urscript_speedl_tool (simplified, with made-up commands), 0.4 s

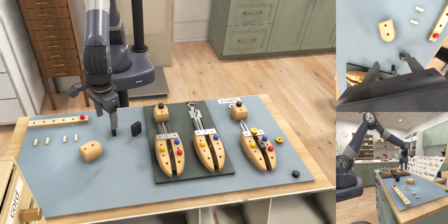R -196 633 715, 0 100 0, -69 0 73, 75. Base. Camera 766, 1 64 77, 100 -1 0

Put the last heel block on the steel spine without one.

speedl(in_tool([0.148, 0.011, 0.105, 0.00, 0.00, 0.13]), a=5)
rq_move(82)
set_base([0.000, 0.000, 0.000])
